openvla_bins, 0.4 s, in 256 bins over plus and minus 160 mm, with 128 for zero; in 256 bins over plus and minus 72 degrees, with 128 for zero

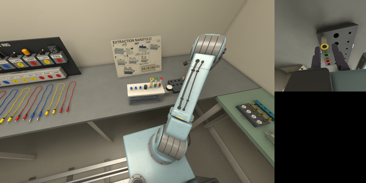R 451 -156 780, 0 62 78, 20 77 -61, 29. Base. Head -15 52. Camera 608, 0 -62 -79

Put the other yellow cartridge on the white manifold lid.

129 137 140 128 128 128 102 128 128 128 128 128
